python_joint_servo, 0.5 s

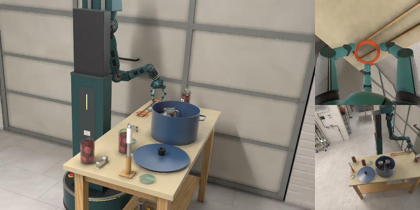R joints 39 4 99 -18 -68 -152, 362 -267 34, 0 0 -100, -41 91 0, 63, tips 0 -40 153, 34 20 153, -35 20 153. Torso joints 699. Base. Camera -1795 -1020 793, 89 31 -33, 35 -94 7
arm.servo_j([0.675, 0.078, 1.736, -0.321, -1.192, -2.645])
arm.gripper.move(0.063)
arm.move_thumb(0.000, -0.040, 0.153)
arm.move_index(0.034, 0.020, 0.153)
arm.move_middle(-0.035, 0.020, 0.153)
torso.move(0.699)
base.move(0.000, 0.000, 0.000)

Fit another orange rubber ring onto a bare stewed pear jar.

arm.servo_j([0.626, 0.015, 2.055, -0.329, -1.450, -2.684])
arm.gripper.move(0.061)
arm.move_thumb(0.000, -0.039, 0.152)
arm.move_index(0.033, 0.019, 0.152)
arm.move_middle(-0.033, 0.019, 0.153)
